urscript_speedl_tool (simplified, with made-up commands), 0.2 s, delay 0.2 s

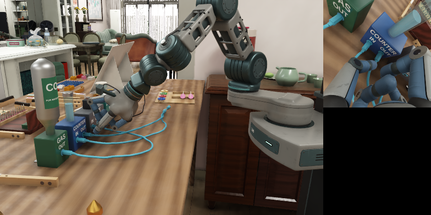R -195 323 833, -66 74 15, 22 -1 98, 19, tips 0 -14 158, 21 0 125, 0 24 158, 23 0 99. Base. Camera 380, 0 29 96, 100 0 0

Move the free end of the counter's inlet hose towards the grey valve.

speedl(in_tool([-0.037, 0.137, -0.075, -0.48, -0.02, 0.52]), a=5)
rq_move(225)
set_thumb([0.000, 0.000, 0.000])
set_index([0.000, 0.000, 0.000])
set_middle([0.000, 0.000, 0.000])
set_ring([0.000, 0.000, 0.000])
set_base([0.000, 0.000, 0.00])
